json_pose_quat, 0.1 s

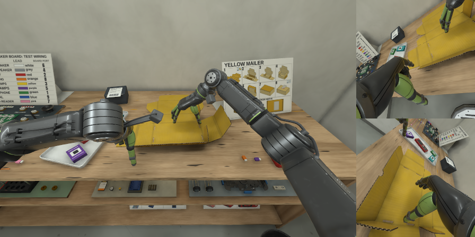R 590 -37 78, -1 -4 -100, 14 99 -4, 96, tips 15 -10 124, 21 103 125, 4 103 126, -13 104 122, -28 103 103. L 408 155 114, -2 -3 -100, -95 -32 3, 72, tips 15 12 123, 15 -106 124, 6 -44 75, -10 -40 66, -21 -39 60. Base. Head 0 39. Camera 108 1 483, 78 0 -63, 0 -100 0
{"right": {"position": [0.590, -0.037, 0.078], "rotation": [0.001, -0.072, -0.997, 0.020], "gripper": 0.096, "thumb": [0.015, -0.010, 0.124], "index": [0.021, 0.103, 0.125], "middle": [0.004, 0.103, 0.126], "ring": [-0.013, 0.104, 0.122], "little": [-0.028, 0.103, 0.103]}, "left": {"position": [0.408, 0.155, 0.114], "rotation": [0.018, 0.811, -0.585, -0.002], "gripper": 0.072, "thumb": [0.015, 0.012, 0.123], "index": [0.015, -0.106, 0.124], "middle": [0.006, -0.044, 0.075], "ring": [-0.010, -0.040, 0.066], "little": [-0.021, -0.039, 0.060]}, "base": [0.000, 0.000, 0.000], "head": [0.002, 0.679]}

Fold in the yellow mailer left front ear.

{"right": {"position": [0.588, -0.038, 0.043], "rotation": [0.001, -0.072, -0.997, 0.019], "gripper": 0.093, "thumb": [0.015, -0.006, 0.125], "index": [0.021, 0.100, 0.126], "middle": [0.004, 0.102, 0.126], "ring": [-0.013, 0.101, 0.122], "little": [-0.028, 0.100, 0.105]}, "left": {"gripper": 0.071, "index": [0.015, -0.106, 0.123], "middle": [0.006, -0.043, 0.075], "ring": [-0.010, -0.040, 0.067], "little": [-0.022, -0.039, 0.061]}, "head": [0.004, 0.682]}
